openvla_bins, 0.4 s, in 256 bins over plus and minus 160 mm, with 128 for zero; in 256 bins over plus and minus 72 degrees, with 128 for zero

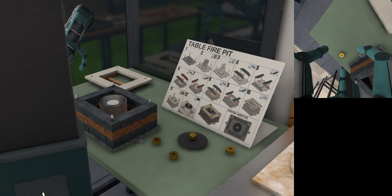R -321 -119 1254, -10 88 47, 87 31 -38, 87, tips 0 -52 153, 45 26 152, -45 26 152. Base. Camera 603, -2 -90 -44

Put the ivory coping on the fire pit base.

73 112 179 131 116 126 152 128 128 128 128 128 128 128 128 128 128 128 128
